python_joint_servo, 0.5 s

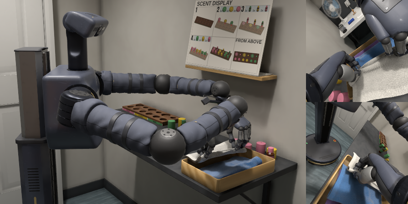R joints 78 41 -70 85 116 -93 -75, 501 -155 881, 0 0 -100, -52 85 0, 1, tips 16 43 122, 22 59 125, 4 59 124, -12 56 122, -27 57 109. L joints 87 10 -83 65 87 -58 -4, 634 -73 881, -1 0 -100, -53 85 1, 1, tips 16 -42 122, 21 -59 126, 3 -56 125, -13 -52 121, -28 -54 109. Torso joints 570. Base. Camera 217 -1249 1342, 8 97 -24, 100 -8 1
right.servo_j([1.356, 0.707, -1.221, 1.483, 2.024, -1.618, -1.313])
right.gripper.move(0.001)
right.move_thumb(0.016, 0.043, 0.122)
right.move_index(0.022, 0.059, 0.125)
right.move_middle(0.004, 0.059, 0.124)
right.move_ring(-0.012, 0.056, 0.122)
right.move_little(-0.027, 0.057, 0.109)
left.servo_j([1.517, 0.178, -1.451, 1.141, 1.520, -1.009, -0.069])
left.gripper.move(0.001)
left.move_thumb(0.016, -0.042, 0.122)
left.move_index(0.021, -0.059, 0.126)
left.move_middle(0.003, -0.056, 0.125)
left.move_ring(-0.013, -0.052, 0.121)
left.move_little(-0.028, -0.054, 0.109)
torso.move(0.570)
base.move(0.000, 0.000, 0.000)

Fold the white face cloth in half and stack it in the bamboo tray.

right.servo_j([1.349, 0.718, -1.240, 1.407, 2.018, -1.635, -1.403])
right.gripper.move(0.000)
right.move_thumb(0.017, 0.057, 0.116)
right.move_index(0.021, 0.049, 0.121)
right.move_middle(0.004, 0.056, 0.123)
right.move_ring(-0.012, 0.055, 0.122)
left.servo_j([1.493, 0.084, -1.447, 0.999, 1.519, -0.988, -0.127])
left.gripper.move(0.000)
left.move_thumb(0.017, -0.058, 0.116)
left.move_index(0.021, -0.047, 0.122)
left.move_middle(0.004, -0.052, 0.123)
left.move_ring(-0.013, -0.052, 0.122)
torso.move(0.572)
